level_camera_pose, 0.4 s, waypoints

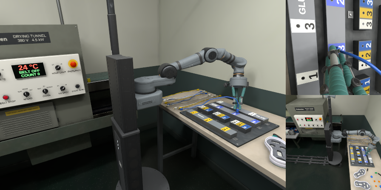R 603 462 952, -13 90 -41, -29 -43 -86, 16. Base. Camera 1385, -2 34 94, 100 5 0
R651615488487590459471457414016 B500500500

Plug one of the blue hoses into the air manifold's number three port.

R651622488487591461471458414000
